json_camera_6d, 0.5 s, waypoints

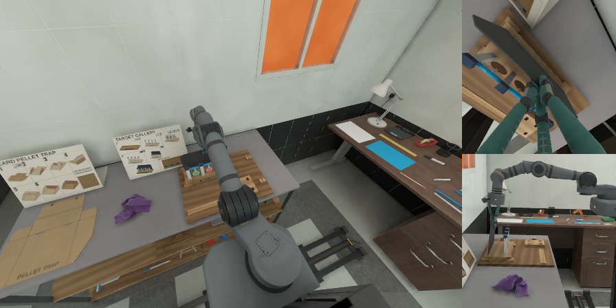R -174 -17 1031, -3 62 78, -35 -74 57, 7. Base. Camera 919, 0 -68 -73
{"arm": {"position": [-0.174, -0.017, 1.031], "rotation": [-0.936, 0.256, -0.241, -0.350, -0.742, 0.571], "gripper": 0.007}, "base": [0.000, 0.000, 0.000]}

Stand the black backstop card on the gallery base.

{"arm": {"position": [-0.175, -0.014, 1.038], "rotation": [-0.936, 0.255, -0.243, -0.351, -0.741, 0.572], "gripper": 0.000}, "base": [0.000, 0.000, 0.000]}
